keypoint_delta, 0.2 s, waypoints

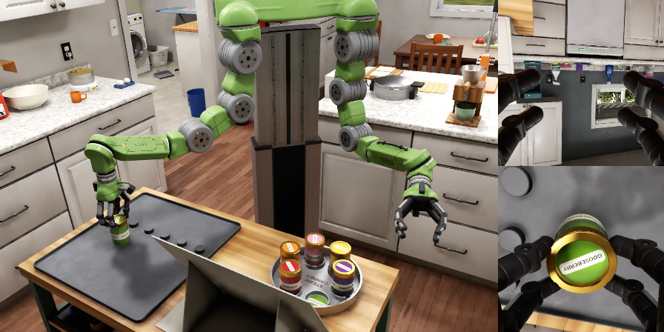R -471 788 1179, 0 100 0, -26 0 -96, 43, tips 19 -28 146, 18 30 146, -18 26 146, -18 -25 145. L 424 719 956, -26 34 -90, 96 0 -28, 68, tips 19 42 146, 18 -42 147, -18 -42 147, -18 42 147. Base. Camera 883, -2 46 89, 100 5 0

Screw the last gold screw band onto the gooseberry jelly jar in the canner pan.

R502506500516499474483499527t498533485i504455479m504460481r504537483 L499500499496500502505500500t500500500i500500500m500500500r500500500 B500500500
